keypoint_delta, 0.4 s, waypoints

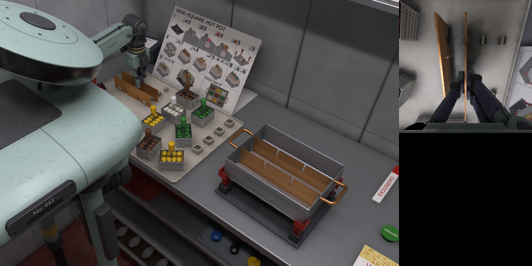R -202 893 1289, 0 100 0, 63 0 78, 2. Base. Camera 945, 3 66 75, 100 -4 0

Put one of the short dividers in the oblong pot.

R514409484503500505497500498 B500500500
